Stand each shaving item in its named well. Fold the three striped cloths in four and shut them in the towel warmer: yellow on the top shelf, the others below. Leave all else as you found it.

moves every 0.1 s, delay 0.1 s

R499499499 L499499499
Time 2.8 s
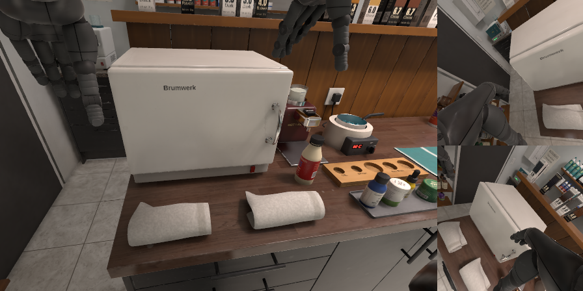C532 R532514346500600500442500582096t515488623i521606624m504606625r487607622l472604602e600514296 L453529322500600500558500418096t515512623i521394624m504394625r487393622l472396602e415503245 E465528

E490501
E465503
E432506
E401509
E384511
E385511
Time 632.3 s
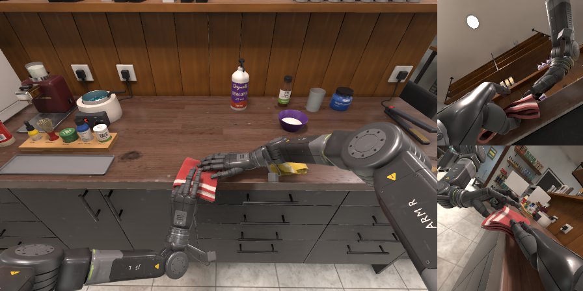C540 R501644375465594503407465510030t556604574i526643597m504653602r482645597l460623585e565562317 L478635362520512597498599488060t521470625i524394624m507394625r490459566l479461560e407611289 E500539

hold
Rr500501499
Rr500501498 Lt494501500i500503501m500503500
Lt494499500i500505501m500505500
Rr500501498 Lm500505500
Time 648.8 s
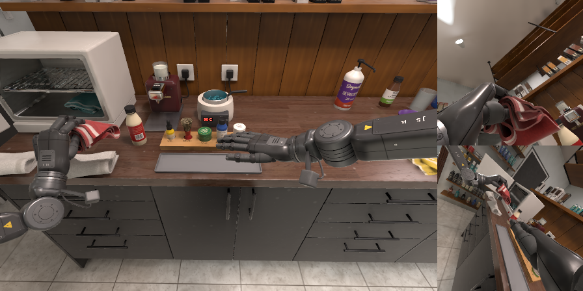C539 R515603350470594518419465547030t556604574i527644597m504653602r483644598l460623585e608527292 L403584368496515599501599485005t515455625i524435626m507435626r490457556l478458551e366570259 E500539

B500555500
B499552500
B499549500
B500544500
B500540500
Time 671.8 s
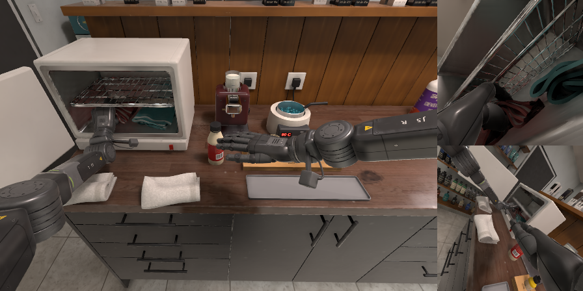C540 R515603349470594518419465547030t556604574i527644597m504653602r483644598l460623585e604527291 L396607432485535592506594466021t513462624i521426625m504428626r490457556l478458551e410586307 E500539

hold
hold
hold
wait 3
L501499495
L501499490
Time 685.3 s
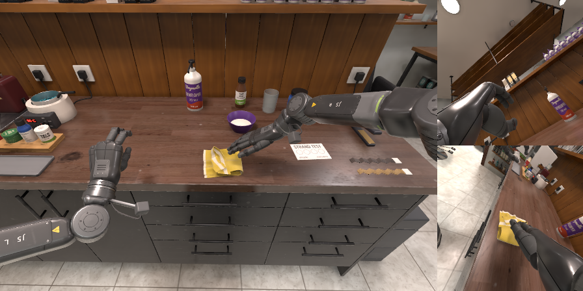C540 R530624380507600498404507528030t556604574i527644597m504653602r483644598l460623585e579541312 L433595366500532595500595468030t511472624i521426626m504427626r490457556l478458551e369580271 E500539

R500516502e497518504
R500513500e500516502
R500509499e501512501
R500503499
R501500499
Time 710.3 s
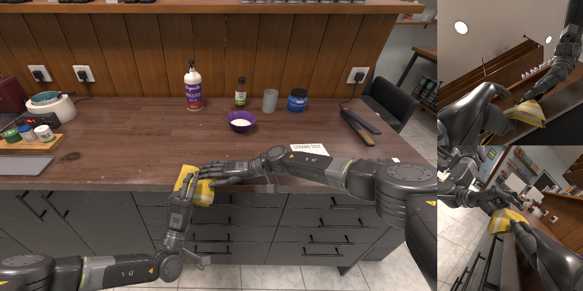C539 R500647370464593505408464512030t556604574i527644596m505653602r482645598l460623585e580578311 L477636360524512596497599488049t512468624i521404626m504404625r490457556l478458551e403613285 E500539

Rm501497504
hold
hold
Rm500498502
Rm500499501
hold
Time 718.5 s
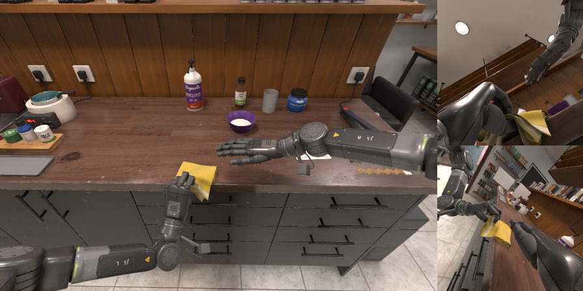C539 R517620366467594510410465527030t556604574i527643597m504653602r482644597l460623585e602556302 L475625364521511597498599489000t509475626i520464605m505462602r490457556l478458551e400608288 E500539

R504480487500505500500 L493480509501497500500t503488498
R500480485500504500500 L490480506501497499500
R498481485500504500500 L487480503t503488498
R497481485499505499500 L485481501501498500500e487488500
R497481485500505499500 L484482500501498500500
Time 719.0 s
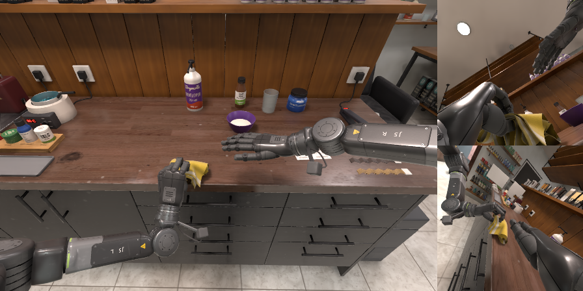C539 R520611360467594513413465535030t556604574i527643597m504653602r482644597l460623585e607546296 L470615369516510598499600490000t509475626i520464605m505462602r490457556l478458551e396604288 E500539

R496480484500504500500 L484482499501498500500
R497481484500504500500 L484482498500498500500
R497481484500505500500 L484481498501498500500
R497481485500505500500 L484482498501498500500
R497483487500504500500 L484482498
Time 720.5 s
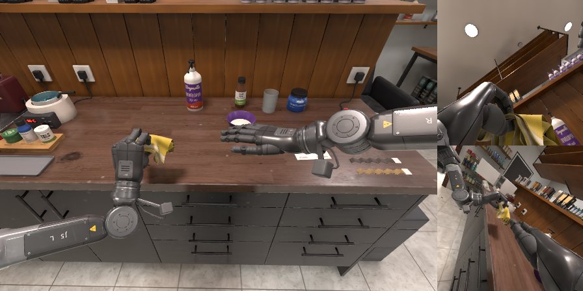C539 R518595348470594517419465547030t556604574i527643597m504653602r482644597l460623585e607524287 L446589368506507600500600493000t509475626i520464605m505462602r490457556l478458551e378588280 E500539

L484482498
L484482498501498500500
L485482498501498500500
L485481498501498500500
L484481498501498500500
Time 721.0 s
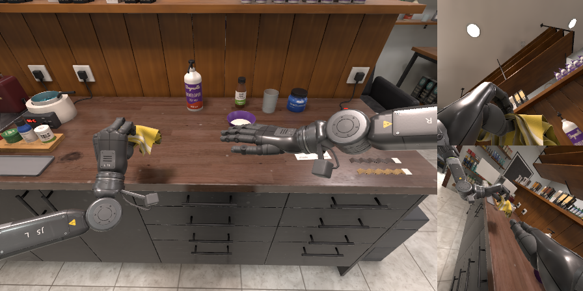C539 R518595348470594517419465546030t556604574i527643597m504653602r482644597l460623585e607524287 L438580368503506600500600494000t509475626i520464605m505462602r490457556l478458551e373583276 E500539

L484482498e491485492
L484482499500498500500
L485481499500498500500
L486482498501498500500
L487485498
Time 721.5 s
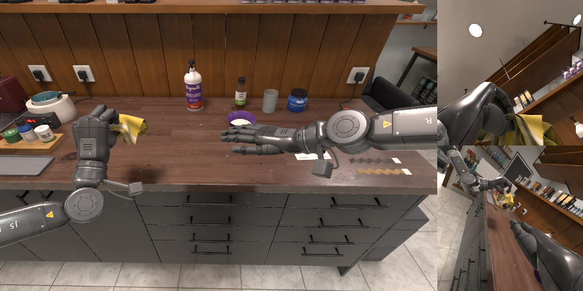C539 R518595348470594517419465547030t556604574i527643597m504653602r482644597l460623585e608524287 L430571367500506600500600494000t509475626i520464605m505462602r490457556l478458551e368577272 E500539

L489487498501499500500
L492489499500499500500
L495492499500499500500
hold
hold
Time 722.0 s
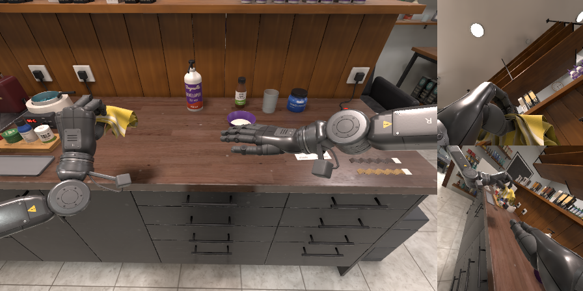C539 R518595348470594517419465547030t556604574i527643597m504653602r482644597l460623585e608524287 L425565367498505600500600495000t509475626i520464605m505462602r490457556l478458551e366573268 E500539

hold
hold
hold
hold
hold
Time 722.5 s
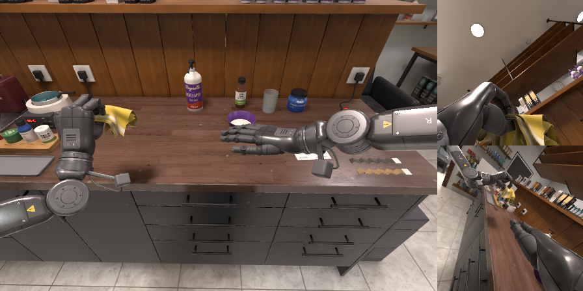C539 R518595348470594517419465547030t556604574i527643597m504653602r482644597l460623585e608524287 L424565367498505600500600495000t509475626i520464605m505462602r490457556l478458551e366573268 E500539

hold
hold
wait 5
B500503500
B500508500
B500513500
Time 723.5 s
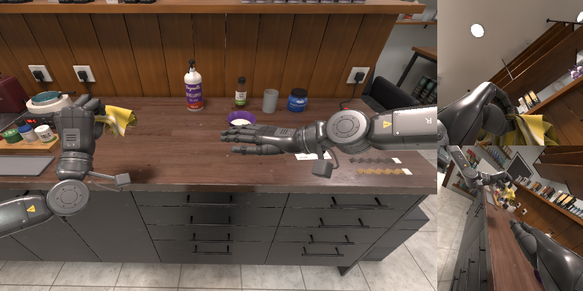C539 R518595348470594517419465546030t556604574i527643597m504653602r482644597l460623585e607524287 L424565367498505600500600495000t509475626i520464605m505462602r490457556l478458551e366573268 E500539

B500517500
B500521500
B500525500
B499529501
B499532501
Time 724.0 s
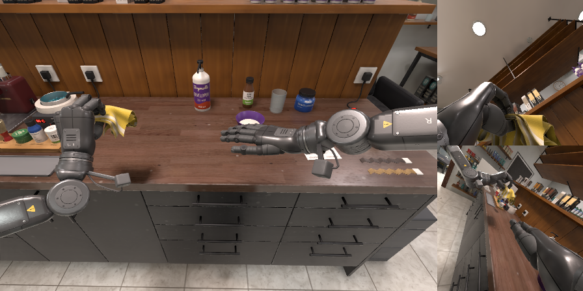C539 R518595348470594517419465547030t556604574i527643597m504653602r482644597l460623585e609524287 L424565367498505600500600495000t509475626i520464605m505462602r490457556l478458551e367573268 E500539

B500536500
B500540500
B499544500
B499547501
B500550501
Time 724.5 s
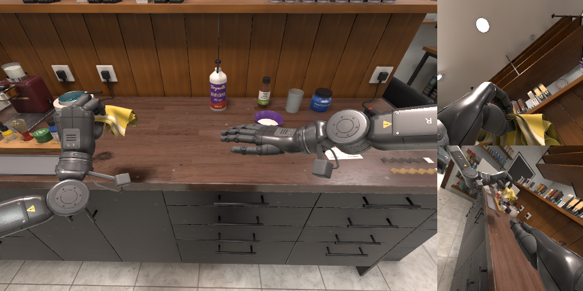C539 R518595348470594517419465547030t556604574i527643597m504653602r482644597l460623585e609524287 L424565367498505600500600495000t509475626i520464605m505462602r490457556l478458551e368573268 E500539

B500554501
B499557500
B499560500
B499562500
B500564501
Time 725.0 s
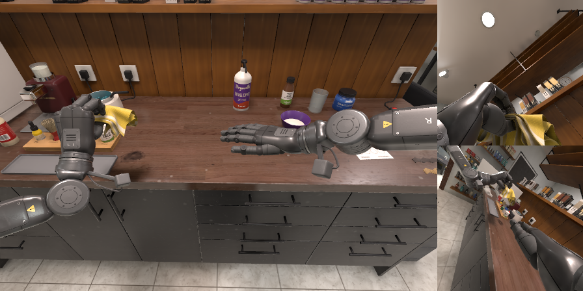C539 R518595348470594517419465546030t556604574i527643597m504653602r482644597l460623585e610524287 L424565367498505600500600495000t509475626i520464605m505462602r490457556l478458551e369573268 E500539

B499565501
B499567501
B499567500
B500569500
B499570501
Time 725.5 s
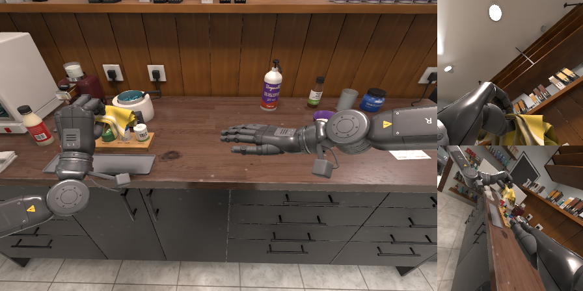C539 R518595348470594517419465546030t556604574i527643597m504653602r482644597l460623585e611524287 L424565367498505600500600495000t509475626i520464605m505462602r490457556l478458551e369573268 E500539

B499571501
B499570501
B500571500
B499570501
B499570501
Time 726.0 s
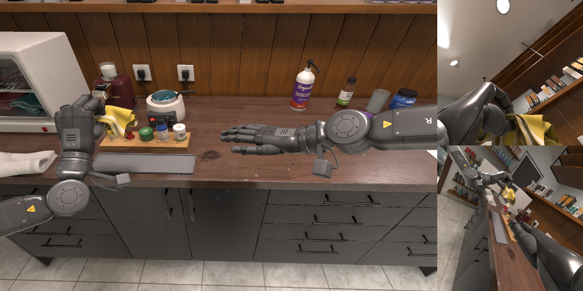C539 R518595348470594517419465546030t556604574i527643597m504653602r482644597l460623585e611524287 L424565367498505600501600495000t509475626i520464605m505462602r490457556l478458551e370573268 E500539

B499570501
B500569500
B499567500
B499566500
B499563501
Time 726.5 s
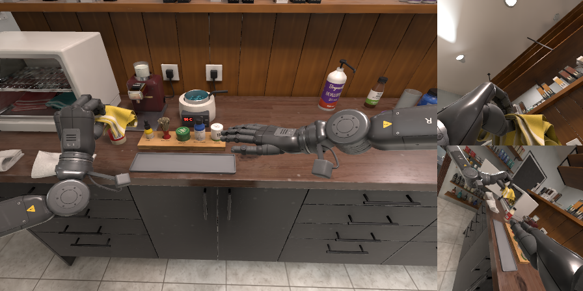C539 R518595348470594517419465547030t556604574i527643597m504653602r482644597l460623585e611524287 L424565367498505600500600495000t509475626i520464605m505462602r490457556l478458551e370573268 E500539

B500561501
B500560501
B499557500
B499554500
B499550500
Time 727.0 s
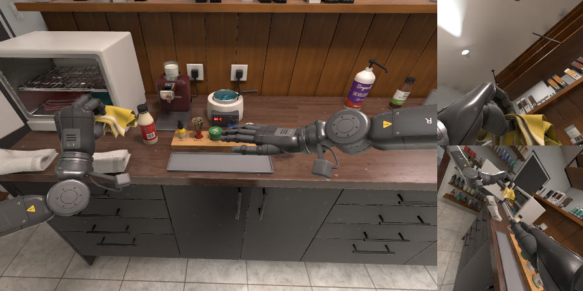C539 R518595348470594517419465547030t556604574i527643597m504653602r482644597l460623585e611524287 L424565367498505600501600495000t509475626i520464605m505462602r490457556l478458551e369573268 E500539

R503499498500500500500 B500548501
R502499499 B500544501
B500541501
B499537500
B499533500
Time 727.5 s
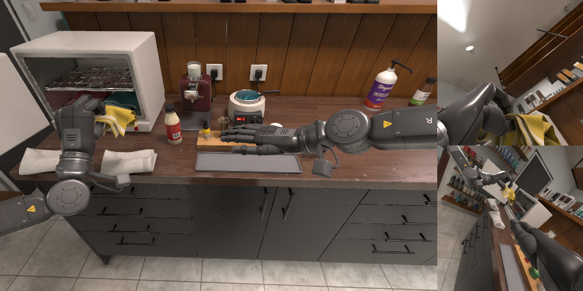C539 R518595348470594517418466547030t556604574i527643597m504653602r482644597l460623585e610524287 L425565367498505600501600495000t509475626i520464605m505462602r490457556l478458551e368573268 E500539

B500530500
B500525500
B500521500
B500517500
B500513500
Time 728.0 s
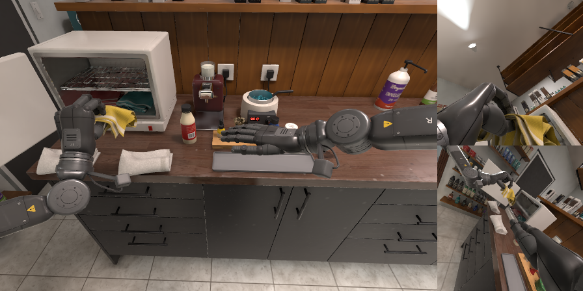C539 R518595348470594517418466547030t556604574i527643597m504653602r482644597l460623585e609524287 L425565367498505600500600495000t509475626i520464605m505462602r490457556l478458551e368573268 E500539

B500508500
hold
B504505500
B513513500
B524525500
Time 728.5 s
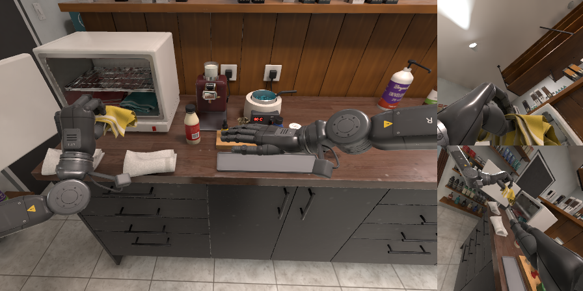C539 R518595348470594517419465546030t556604574i527643597m504653602r482644597l460623585e607524287 L424565367498505600500600495000t509475626i520464605m505462602r490457556l478458551e366573269 E500539

B533534501
B539540501
B542543500
B540541500
B535536500
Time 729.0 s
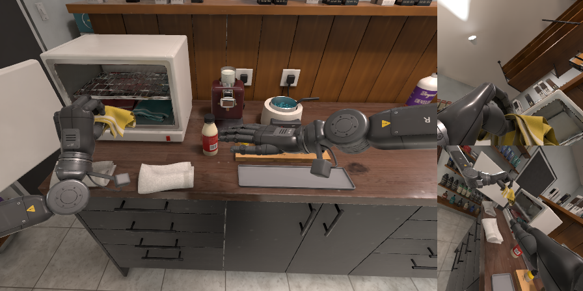C540 R518595348470594517418466547030t556604574i527643597m504653602r482644597l460623585e610524284 L424566367498505600501600495000t509475626i520464605m505462602r490457556l478458551e369573265 E500539

B527527500
B517517500
hold
hold
hold
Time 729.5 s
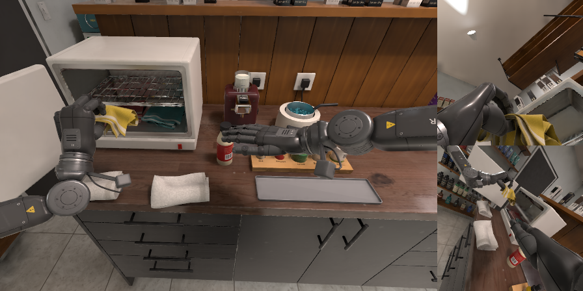C540 R519595347470594517418466547030t556604574i527643597m504653602r482644597l460623585e609524285 L425565366498505600501600495000t509475626i520464605m505462602r490457556l478458551e367573267 E500539

hold
hold
hold
hold
hold
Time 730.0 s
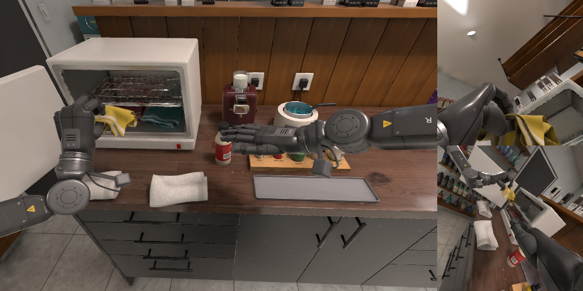C539 R518595348470594517418466547030t556604574i527643597m504653602r482644597l460623585e608524287 L424565367498505600500600495000t509475626i520464605m505462602r490457556l478458551e366573268 E500539

hold
hold
hold
hold
L500499502501500500500
L500499503502500500500
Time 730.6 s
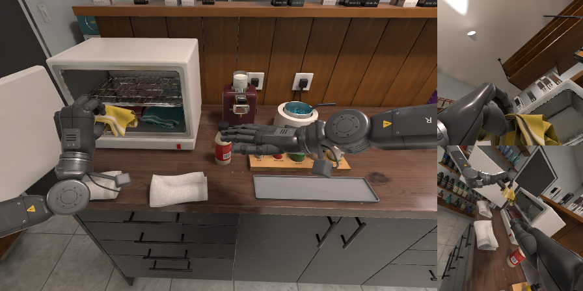C539 R518595348470594517418466547030t556604574i527643597m504653602r482644597l460623585e607524287 L424565367498505600500600495000t509475626i520464605m505462602r490457556l478458551e366573268 E500539

L500500506503500500500
L500500507504500500500
L500500509505500500500
L500499510506501500500
L500499511506501500500
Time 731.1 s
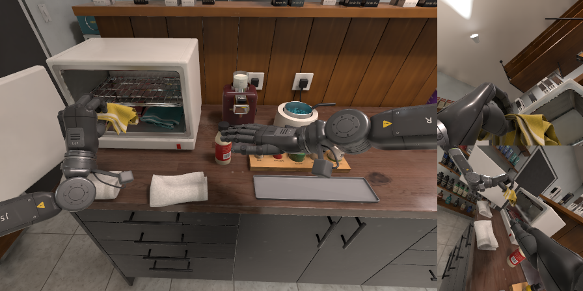C539 R518595348470594517418466547030t556604574i527643597m504653602r482644597l460623585e607524287 L424566371498499600500600501000t509475626i520464605m505462603r490457556l478458551e368575271 E500539

L500499510506500500500
L500500510505500500500
L500500510505500500500
L500500510506500500500
L500500510506500500500
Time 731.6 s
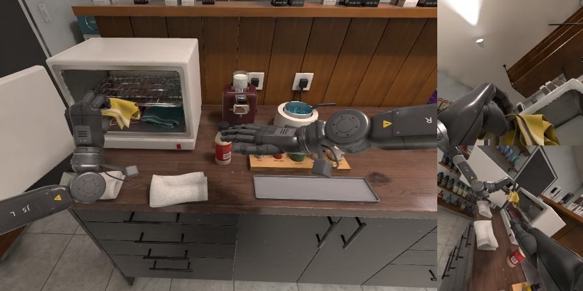C539 R518595348470594517418466547030t556604574i527643597m504653602r482644597l460623585e607524287 L424566376499490599500599511000t509475626i520464605m505462603r490457556l478458551e371579276 E500539

L500500510505500501500
L499499510505500501500
L500499510506501500500
L500499510506501500500
L500500510505500500500
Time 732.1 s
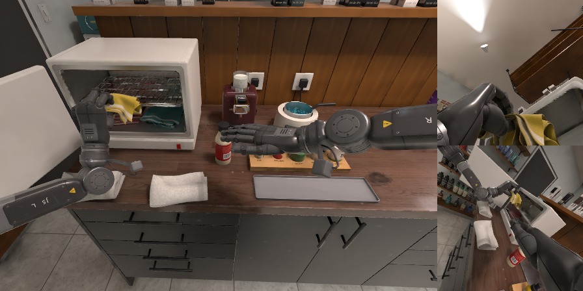C539 R518595348470594517418466547030t556604574i527643597m504653602r482644597l460623585e607524287 L423566382500479598500598521000t509475626i520464605m505462603r490457556l478458551e376581281 E500539

L500500509505500500500
L500499508505500500500
L500499506504500500500
L500499505503500500500
L500499503502500500500
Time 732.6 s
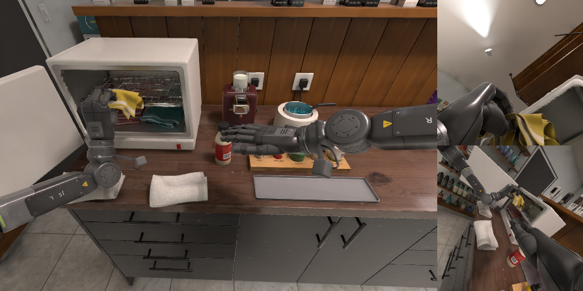C539 R518595348470594517418466547030t556604574i527643597m504653602r482644597l460623585e607524287 L423566387500471596500596529000t509475626i520464605m505462603r490457556l478458551e380584286 E500539

hold
hold
L501499499
hold
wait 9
L500498501
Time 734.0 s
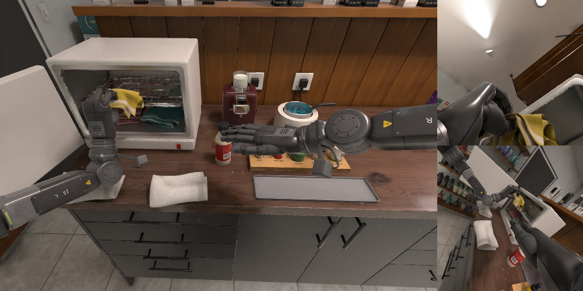C539 R518595348470594517418466547030t556604574i527643597m504653602r482644597l460623585e607524287 L423566388500470595500595530000t509475626i520464605m505462603r490457556l478458551e381584287 E500539

L500498504
L500498505
L500498505e503497505
L500498505
L500498505
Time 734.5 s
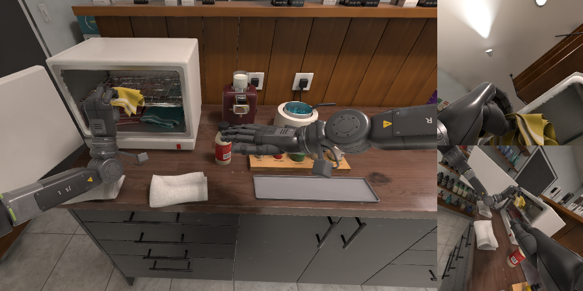C539 R518595348470594517418466547030t556604574i527643597m504653602r482644597l460623585e607524287 L423565391500469595500595531000t509475626i520464605m505462603r490457556l478458551e383584289 E500539

L500498505
L500498505
L500498505
L500498504
L500498504
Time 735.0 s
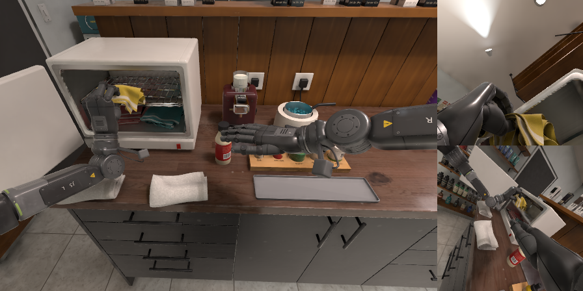C539 R518595348470594517418466547030t556604574i527643597m504653602r482644597l460623585e607524287 L423565394500470595500595530000t509475626i520464605m505461603r490457556l478458551e384584291 E500539

L499498505
L499498505
L500498505
L501499505
L500498505
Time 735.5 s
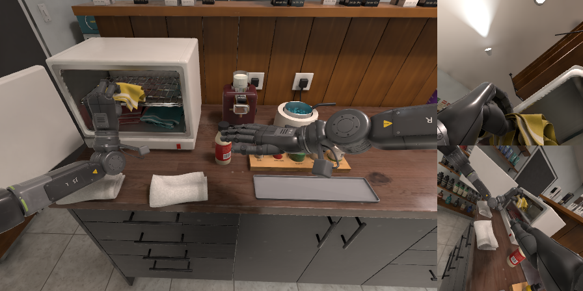C539 R518595348470594517418466547030t556604574i527643597m504653602r482644597l460623585e607524287 L422565397500470595500595530000t509475626i520464605m505461603r490457556l478458551e386584293 E500539

L500498504
L500498504
L500499505500501500500
L500498505
L500498505
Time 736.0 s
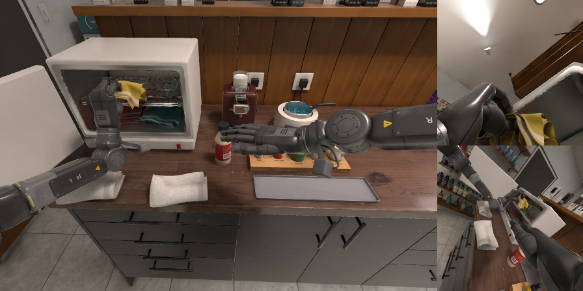C539 R518595348470594517418466547030t556604574i527643597m504653602r482644597l460623585e607524287 L422565400501470595500595530000t509475626i520464605m505461603r490457556l478458551e388584294 E500539

L500498505
L500499505
L500499505
L500499505
L500499505
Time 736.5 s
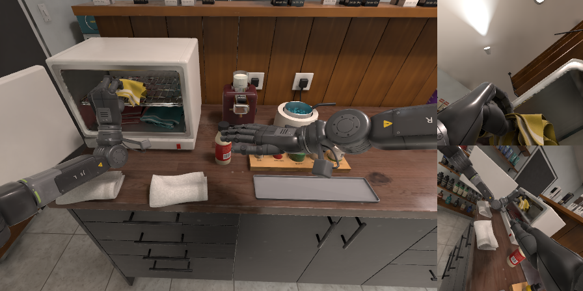C540 R518595348470594517418466547030t556604574i527643597m504653602r482644597l460623585e607524286 L422565403501470595500595530000t509475626i520464605m505461603r490457556l478458551e391584296 E500539

L501499504
L501499504
L500498505
L500498505
L500499505
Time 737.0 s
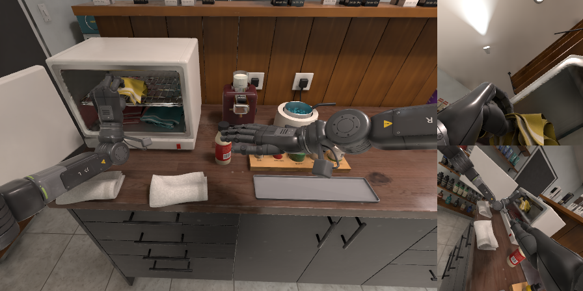C540 R518595348470594517418466547030t556604574i527643597m504653602r482644597l460623585e607524286 L422565406501470595500595530000t509475626i520464605m505461603r490457556l478458551e393584298 E500539

L500499505
L500499505
L500498505
L501499504
L500498504
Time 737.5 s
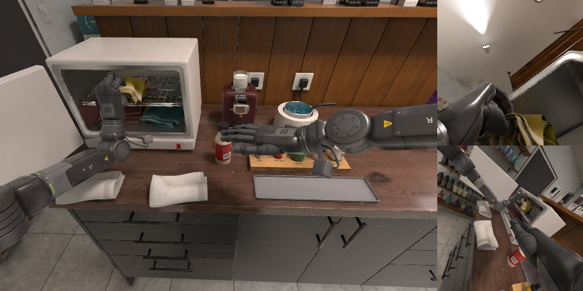C540 R518595348470594517418466547030t556604574i527643597m504653602r482644597l460623585e607524286 L422565409501470595500595530000t509475626i520464605m505461603r490457556l478458551e396584301 E500539

L500499505
L500499505
L501499504
hold
L500499500
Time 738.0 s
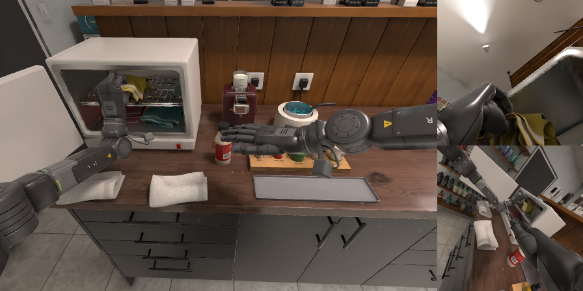C540 R518595348470594517418466547030t556604574i527643597m504653602r482644597l460623585e607524286 L422565412501470595500595530000t509475626i520464605m505461603r490457556l478458551e399583303 E500539

hold
hold
hold
hold
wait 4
L500499498499500500500
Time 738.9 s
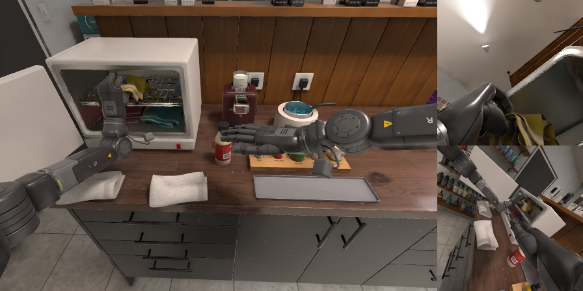C540 R518595348470594517418466547030t556604574i527643597m504653602r482644597l460623585e607524286 L422565412501470595500595530000t509475626i520464605m505461603r490457556l478458551e400584303 E500539

hold
L500500498497500500500
L499501498496500500500
L499502498496500500500
L500502498496500500500
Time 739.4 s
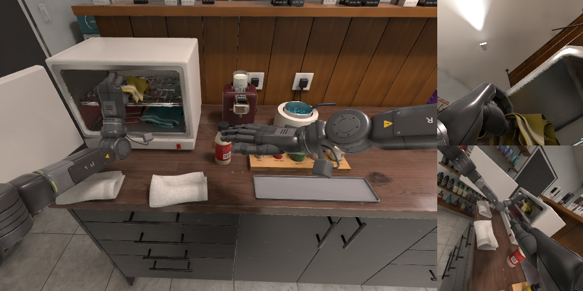C540 R518595348470594517418466547030t556604574i527643597m504653602r482644597l460623585e607524286 L422566412501474597500597526000t509475626i520464605m505462603r490457556l478458551e397583302 E500539

L500502498495500500500
L500502498495500500500
L500502498495500500500
L500502498495499500500
L500501498495500500500
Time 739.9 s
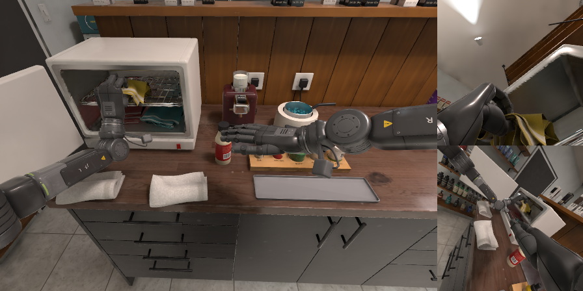C540 R518595348470594517418466547030t556604574i527643597m504653602r482644597l460623585e607524286 L422568412501482598500598518000t509475626i520464605m505462603r490457556l478458551e394583299 E500539

L501501498496500500500
L500501498496500500500
L500502498495500500500
L500501497495500500500e493495497
L501501497495500500500
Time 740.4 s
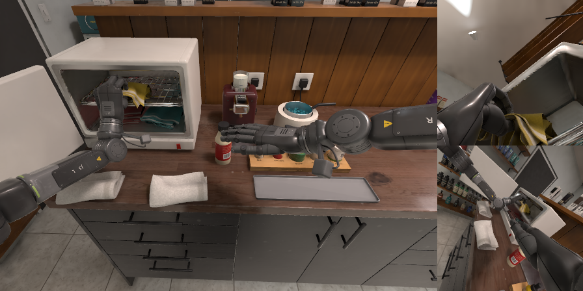C540 R518595348470594517418466547030t556604574i527643597m504653602r482644597l460623585e607524286 L422570412500491600500600509000t509475626i520464605m505462603r490457556l478458551e391582297 E500539

L500500497495500500500
L500501497495500500500
L500501497495500500500
L501502497495500500500
L501501497496500500500
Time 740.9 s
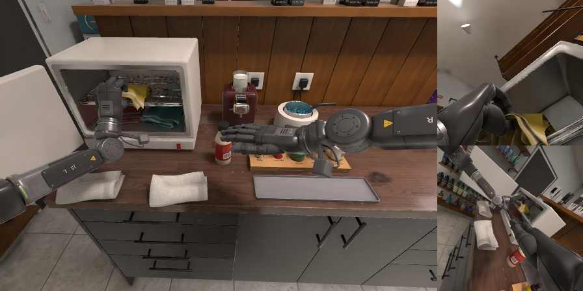C540 R518595348470594517418466547030t556604574i527643597m504653602r482644597l460623585e607524286 L422571411500500600500600500000t509475626i520464605m505462603r490457556l478458551e387580295 E500539

L501501497495500500500
L500501497495500500500
L500500497495500500500
L500500497495500500500
L500500497495500500500
